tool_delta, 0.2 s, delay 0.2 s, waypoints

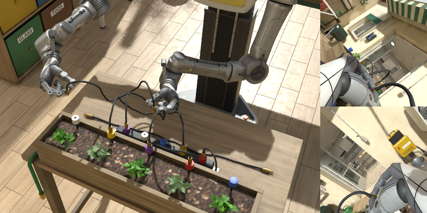R -288 839 866, 80 15 -58, -60 13 -79, 0, tips 18 41 121, 20 62 121, 7 48 68, -11 46 60. L -18 925 872, -70 -10 -71, -72 11 69, 0, tips 18 -41 121, 19 -62 122, 7 -48 68, -11 -47 60. Base. Camera 1097, 1 72 69, 100 -1 0

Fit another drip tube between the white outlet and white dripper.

R498512520493516491500t503529484i506472481m500500500r500500500 L479514532525487486500t504467482i507531478m500500500r500500500 B501500500
